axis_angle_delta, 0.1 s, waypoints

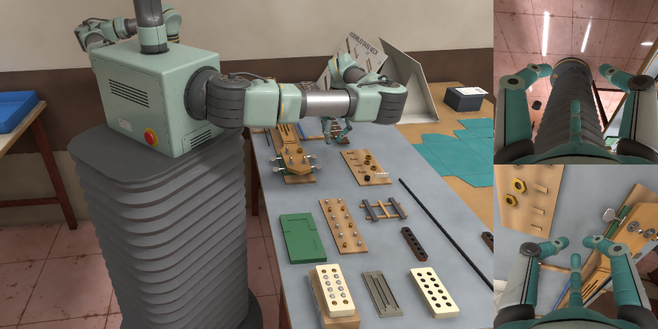R 505 -243 93, -2 2 -100, -58 81 3, 26, tips 0 -21 146, 18 11 147, -18 10 147. L 380 372 188, 0 -1 -100, 98 -18 0, 80, tips 0 48 147, 42 -24 146, -41 -24 146. Base. Camera -516 -736 709, 64 54 -55, 64 -77 -2

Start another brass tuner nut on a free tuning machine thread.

right position: 2.8 -3.3 -0.7; rotation: 0.00 -0.04 1.00 30.0; gripper: 2.6; thumb: 0.0 0.0 0.0; index: 0.0 0.0 0.0; middle: 0.1 -0.1 -0.1
left position: 0.0 0.0 0.0; gripper: 7.9; thumb: 0.0 0.0 0.0; index: 0.0 0.0 0.0; middle: 0.0 0.0 0.0
base: -0.1 0.0 0.0
